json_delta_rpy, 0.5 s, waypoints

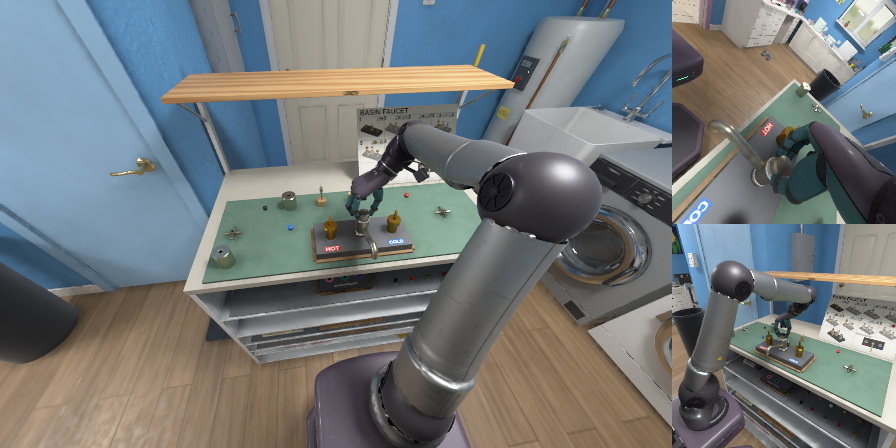R 486 -2 130, 0 0 -100, -15 99 0, 25, tips 15 27 124, 24 66 125, 5 67 125, -10 40 62, -21 39 56. Base. Head -7 46. Camera 22 142 580, 69 -9 -72, -13 -99 0

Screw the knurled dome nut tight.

{"arm": {"position": {"x": 0.3, "y": 2.5, "z": 0.5}, "rotation": {"roll": 0.3, "pitch": -0.4, "yaw": -69.7}, "grip": 0.11, "thumb": {"thumb_x": 2.0, "thumb_y": 24.0, "thumb_z": -7.5}, "index": {"index_x": -1.9, "index_y": -11.0, "index_z": -3.0}, "middle": {"middle_x": 0.2, "middle_y": -13.0, "middle_z": -4.5}, "ring": {"ring_x": 0.0, "ring_y": 0.5, "ring_z": -3.9}, "little": {"little_x": -0.3, "little_y": 0.9, "little_z": -3.8}}, "base": {"forward": 0.1, "left": -0.1, "turn_left": 0.0}}
